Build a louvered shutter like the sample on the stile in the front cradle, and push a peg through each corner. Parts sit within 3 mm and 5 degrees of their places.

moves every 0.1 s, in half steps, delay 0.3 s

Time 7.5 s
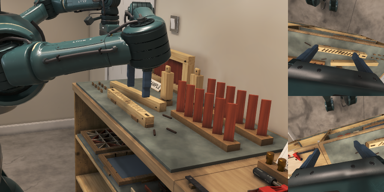C515 R496567503500600501462500593110e500523429 L467561585500600500462500593110e401516620

hold
R500494500 L500494500
R500480500e500482500 L500480500e500482500
R500464500e500464500 L500464500e500464500
R500456500e500456500 L500456500e500456500
R500454500e500456500 L500454500e500458500
R500458500e500458500 L500458500e500458500
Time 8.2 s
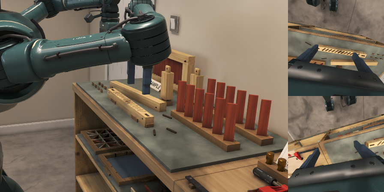C515 R496562503500600501462500593110e500519429 L467556585500600500462500593110e401512620

R500470500e500464500 L500472500e500464502
L500488500e498480502
hold
hold
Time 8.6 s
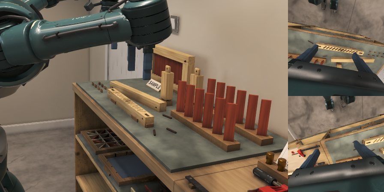C515 R496554503500600501462500593110e500510429 L467548585500600500462500593110e402503620

R500498500
hold
B501500501
B505504507
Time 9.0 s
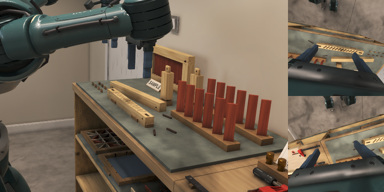C515 R496554503500600501462500593110e500509429 L467548585500600500462500593110e401503620

B512510520
B521518534
B528524546
B534529555
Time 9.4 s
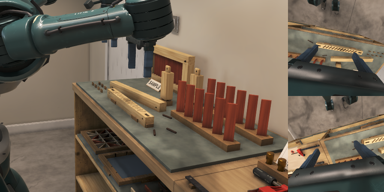C515 R497553508500600501460499591110e503509434 L466547589500600501460499592110e399503623

B538533562
B540535566
B539535566
B536533561
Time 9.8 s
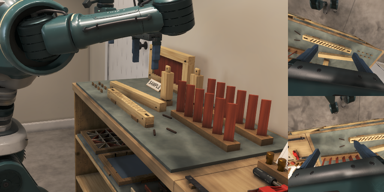C515 R501553542500600501445499584110e519509470 L457547617500600501446499584110e386503640

B533530555
B528524546
B521517534
B513511522
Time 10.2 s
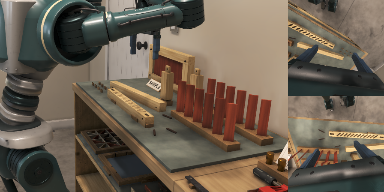C515 R498554583500600500430500572110e530509515 L441548648500600500430500572110e367503656

hold
hold
hold
hold
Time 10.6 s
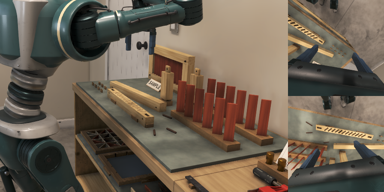C515 R495554598500600500425500566110e531509532 L433548659500600500425500567110e358503661

hold
hold
hold
R502502502500502500500
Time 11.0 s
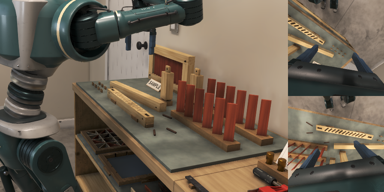C515 R495554597500600501425500567110e531509531 L434548658500600500426500567110e359503661

R512506516500512500500
R522512527500526500495
R528514532500546500500
R528514532500562500492
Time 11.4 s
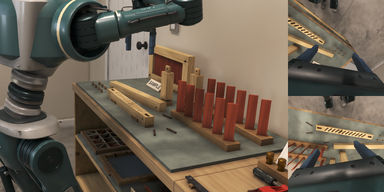C515 R496554598500600501428500569110e531510532 L434547658500600500426500567110e359503661

R524512530500566500500
R522510527500566500496
R521510525500568500500
R519510523500568500496e494494511
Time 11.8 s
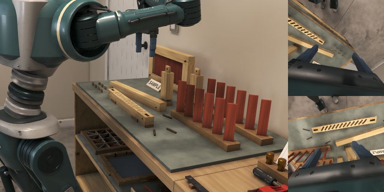C515 R502557605500600500463500593100e530511536 L434547658500600500426500567110e359503661

R519510523500566498500e494494511
R517508523500566498496e494496513
R517510521500566500500e494496513
R517508521500568500497e494498511
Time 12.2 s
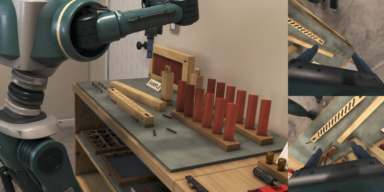C515 R507559611500600500514500599092e529510539 L434547658500600500426500567110e359503661

R515508520502568500500
R515510520500566500496
R518510519500568500500
R518508519500566498497
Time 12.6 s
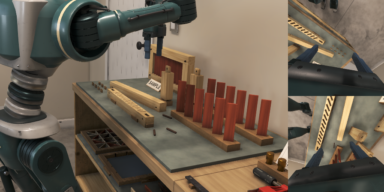C515 R510561615499600500561500579085e528510542 L434548658500600500426500567110e359503661

R517508521500566498500
R515510520500566500496
R515510520500568500500
R517510521500568500496
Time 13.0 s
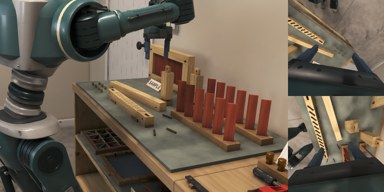C515 R514563620500600500592500538078e526510546 L434547658500600500426500567110e359503661

R517510521500566500500
R517512521500568498500
R517514521500568498500e489500521
R519514523500566500500e487498520
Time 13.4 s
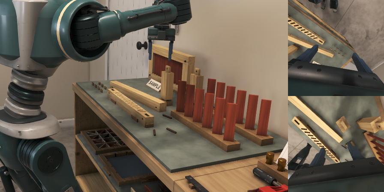C515 R518565624499600500599501487070e524511550 L434547658500600500426500567110e359503661

R521514525500566500500
R521518523500568498500
R521522525500568498500
R522526527500562500500
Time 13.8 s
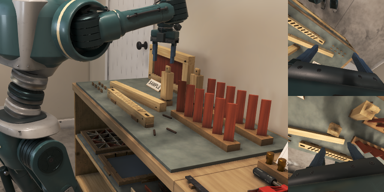C515 R522568630499600500580501440070e521511554 L434547658500600500426500567110e359502661

R519532523500544500500
R514534518500524498500
R507522509500510498500
hold
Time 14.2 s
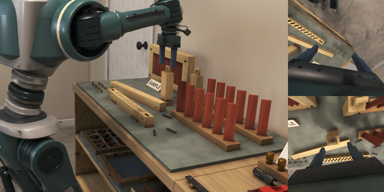C515 R526574635499600500546500411070e518516561 L434548658500600500426500567110e359502661

hold
hold
hold
hold
hold
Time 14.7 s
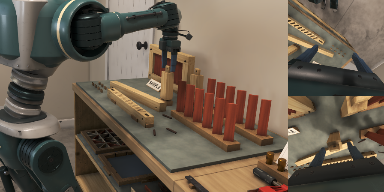C515 R527577636500600500542500409070e517517562 L434547658500600500426500567110e359502661

R499516504502498500495
R499534508502498500487
R499540506
R500534502
R500520498
hold
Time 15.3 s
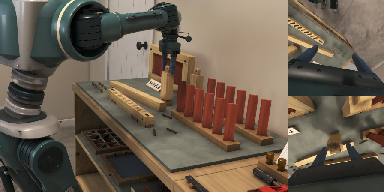C515 R527582637500600501543501410057e516520563 L434547658500600500426500567110e359502661

R500500500
R500500502500500500460
R500500500500500500460
R500500500500500502460
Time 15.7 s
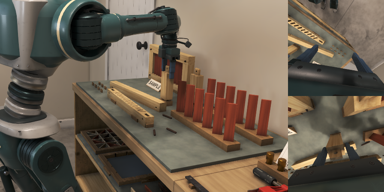C515 R527586637500600501543501410057e517522563 L434547658500600500426500567110e359502661

R500500500500500500460
R500500500500500500490
R500500500500500500490
R500500500500500500490
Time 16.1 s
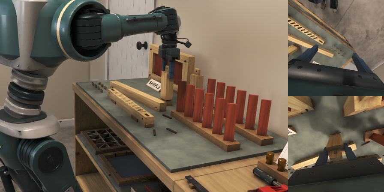C515 R527586637499600501543501410047e516522563 L434547658500600500426500567110e359502661

hold
hold
hold
hold
R500474500
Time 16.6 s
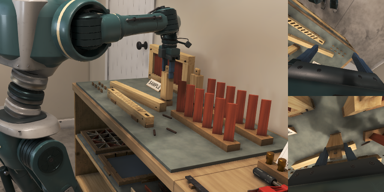C515 R527586637500600501543501410047e516522563 L434547658500600500426500567110e359502661

R500448500
R497430494
R493428481
R483440449
R475458420
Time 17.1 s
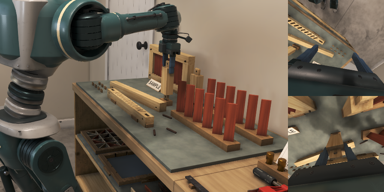C515 R527576637500600501543501410047e517517562 L434547658500600500426500567110e359502661

R469474407
R465484402
R465490402
R467494404e522484414
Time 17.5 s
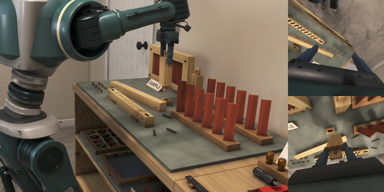C515 R522566622500600501543501410047e526509546 L434547658500600500426500567110e359502661

R465496402
R466498400
R468502401
R467506402
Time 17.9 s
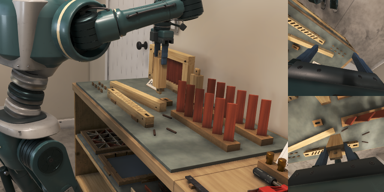C515 R515565600500600501543501410047e532506526 L434548658500600500426500567110e359503661

R469514405
R470524409
R479532434
R487532464
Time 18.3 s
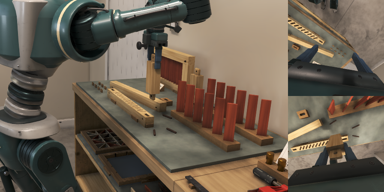C515 R508566579500600501543501410047e533508507 L434547658500600500426500567110e359503661

R494520485
R499506496
hold
hold
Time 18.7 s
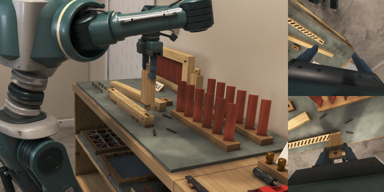C515 R505572569500600501543501410047e533512499 L434547658500600500426500567110e359503661

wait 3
R500512500e500496502
R502522502500500502500
R502520502
R500518500
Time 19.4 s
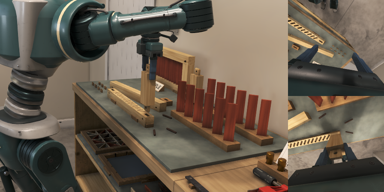C515 R505573569500600501543501410047e533511499 L434547658500600500426500567110e359503661

R500522500
R500526500
R500528500
R500526500
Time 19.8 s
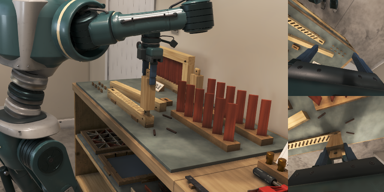C515 R505578569500600501543501410047e534513500 L434547658500600500426500567110e359503661

R500516500
hold
hold
R500502500
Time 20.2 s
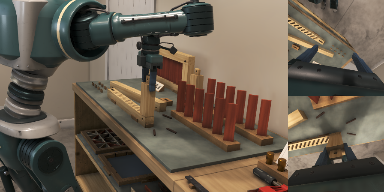C515 R505583569499600501543501410047e534515500 L434547658500600500426500567110e359503661

R500502500500500500511
hold
hold
hold
hold
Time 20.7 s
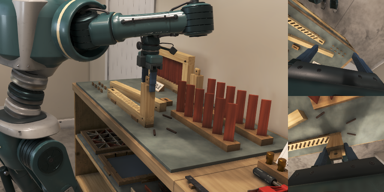C515 R505583569499600501543501410058e534515501 L434548658500600500426500567110e359503661

R500500500
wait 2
R500474500 L482504501500488500500
R504448503 L463510505500472500500
R517436521500500498500 L454510508500456500500
R535440539501500496503 L457510506500444500500
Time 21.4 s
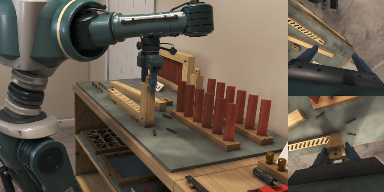C515 R505581569499600501543501410058e534515500 L432548658500600500423500564110e357503661

R554456558503500494500e499474536 L461510505500440500500
R569474572503500492503e499476548 L463510505500440500500
R574484579503500490500 L465508505500438500500
R574490579506500489500 L467508505500438500500
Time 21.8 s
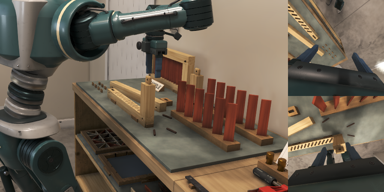C515 R512569577502600502543501410061e534509504 L423550659500600500405500530110e348506659

R576496579506500489500 L469508506500436500500e469504488
R573500581506500487505 L469508504500438500500
R573506583506500487500 L467506503500438500500
R571510583508500487500 L465508505498438500500
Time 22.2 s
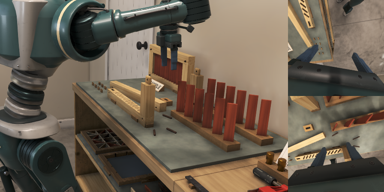C515 R528566594509599505543500410064e533507517 L415552660500600501402500482110e341509656

R571514583508500487500 L465508505498438500500
R569518580506500489500 L465508505500438502500
R568524578503500490500 L461510505500438502500
R562532573503500490500 L455512506500442500500
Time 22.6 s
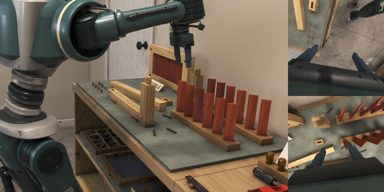C515 R544567613518598509543501410069e531509533 L408554661500600500421500439110e334513654

R545538553 L457510506500460500500
R528538530 L463508505500478500500
R514524512 L478504501500490500500
R503510505
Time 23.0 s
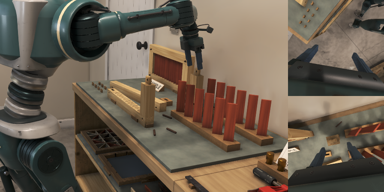C515 R556574628523597511543500410069e526516549 L398556662500600500452500412110e326518649

L500500500
hold
hold
hold
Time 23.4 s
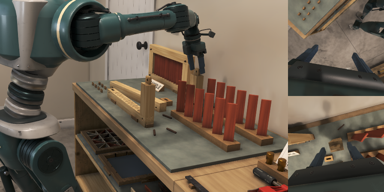C515 R558577630523597511543500410069e525518551 L396556662500600500456500410110e324520648

hold
R500518500500500500496
R500536500502500500489
R500542500
R502536498
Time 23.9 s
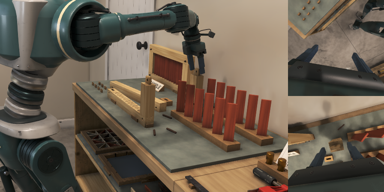C515 R558578630523597511543500410068e525519551 L396556662500600500456500410110e324520648

R500522500
hold
hold
R500500500500500500460
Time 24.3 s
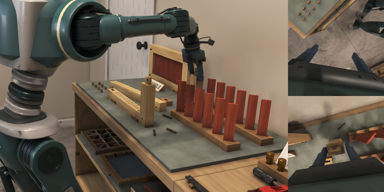C515 R558586629523597512542501409058e525522551 L396556662500600500456500410110e324520648

R500500500500500500460
R500500500500500500460
R500500500500500500490
R500500500500500500490
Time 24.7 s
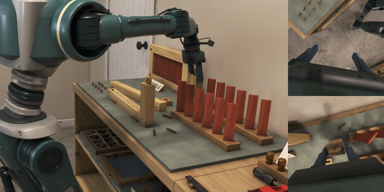C515 R558586630523597512542501409048e525522551 L396556662500600500455500410110e324520648

R500500500500500500490
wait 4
R500474500e498478500
R498448500e498466498
R492430503
R479430505
R449444515
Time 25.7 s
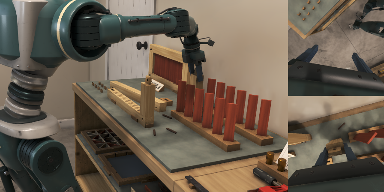C515 R558582630523596512542501409047e525518551 L396556663500600500455500410110e324520648

R418464523
R406480525
R403488527
R401492526
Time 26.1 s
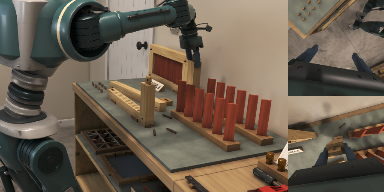C515 R550569632523596512543501410047e523512551 L396556662500600500456500410110e324520648

R402496525
R402498525
R403498527
R401498526
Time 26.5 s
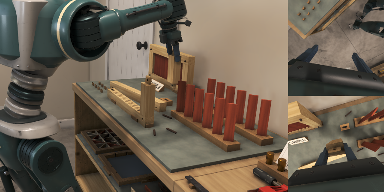C515 R528566637524596512542501409047e519508556 L396556662500600500456500410110e324520648

R401496526498500502500
R403496527
R401498528500500500500
R403500527
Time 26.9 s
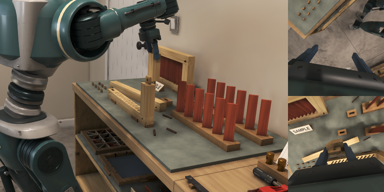C515 R506566643523597512543501409047e511507565 L396556663500600500455500410110e324520648

R401504526
R403512527
R410518524
R435524517
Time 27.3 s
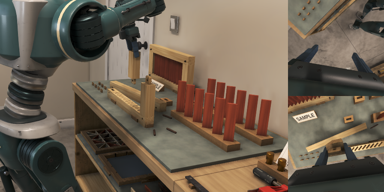C515 R484566648523597511542500409047e499507575 L396556662500600500455500410110e324520648

R462528511
R483520504
hold
hold
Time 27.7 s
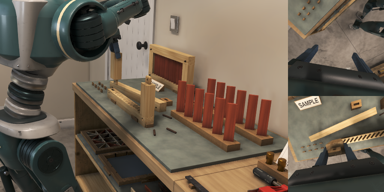C515 R467571653523597511542500409047e489510581 L396556663500600500455500410110e324520648

hold
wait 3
R500508502500500498500
R498518502
R496522501502500498500
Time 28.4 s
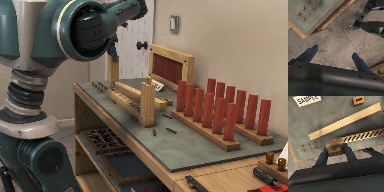C515 R466572653523597511542500409047e489511581 L396556663500600500456500410110e324520648

R498520500
R500522500
R500526500
R500528500
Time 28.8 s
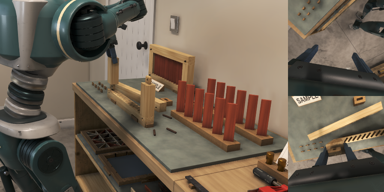C515 R465576653524596512542501409047e489512582 L396556663500600500456500410110e324520648

R500524500
R500514500
hold
hold
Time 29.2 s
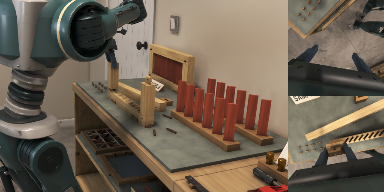C515 R465582653524596512542501409047e489516582 L396556662500600500456500410110e324520648

R500502500500500500511
hold
hold
hold
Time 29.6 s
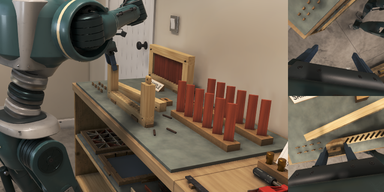C515 R465583653524596512542501409051e489516582 L396556662500600500455500410110e324520648

hold
hold
R494476497
R489448494
R492426485498498500500e504454488
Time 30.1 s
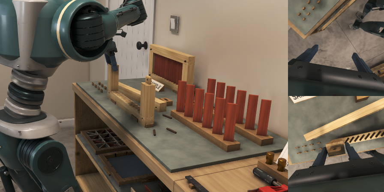C515 R465583653524596512542501409058e489516582 L396556662500600500456500410110e324520648

R504420474498494502497e517444478
R530434460495488503500e548454460
R560458448495482505500
R579482442493478505500
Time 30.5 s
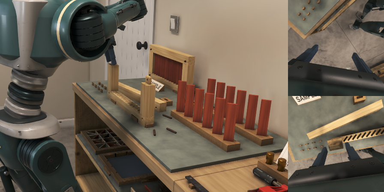C515 R464571651524596512544500410058e490506579 L396556663500600500455500410110e324520648

R583500443493476505500
R583508443491474507500
R583510441491472507496
R583510439491472507500
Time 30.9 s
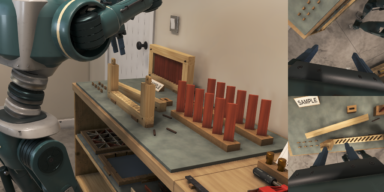C515 R478563640519597512556499417055e508503567 L396556662500600500455500410110e324520648

R582508437491470507500
R580506436491470507500
R580508436491472507497
R580510436493472507500
